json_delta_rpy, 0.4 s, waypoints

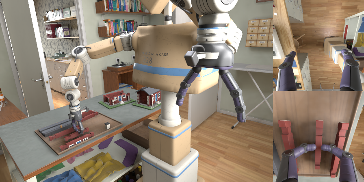R 371 -387 26, 1 0 -100, 1 100 0, 11, tips 0 -14 129, 0 13 130. L 409 391 398, 0 0 -100, 0 -100 0, 126, tips 0 75 146, 0 -74 147. Base. Camera 809 569 575, -67 -68 -30, -70 71 -5

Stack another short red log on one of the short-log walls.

{"right": {"position": {"x": -110.8, "y": -69.5, "z": 47.3}, "rotation": {"roll": 0.1, "pitch": 0.2, "yaw": -25.1}, "grip": 0.00, "thumb": {"thumb_x": 0.0, "thumb_y": 10.8, "thumb_z": -6.6}, "index": {"index_x": 0.0, "index_y": -17.9, "index_z": -10.6}}, "left": {"position": {"x": -0.6, "y": -0.4, "z": 0.4}}, "base": {"forward": -0.1, "left": 0.0, "turn_left": 0.0}}
